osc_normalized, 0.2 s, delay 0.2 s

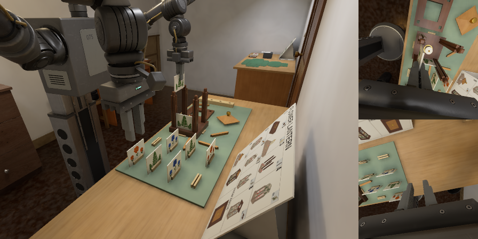R 491 -390 1085, 0 0 -100, -18 -98 0, 22. L 428 136 1067, 0 0 -100, 98 -18 0, 2. Base. Camera 704 -717 1312, -28 84 -46, 95 31 -1

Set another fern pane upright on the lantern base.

[0.000, 0.000, 0.000, 0.000, 0.000, 0.000, 0.60, -0.001, 0.000, -0.227, 0.000, 0.000, 0.000, 1.00, 0.000, 0.000, 0.000]
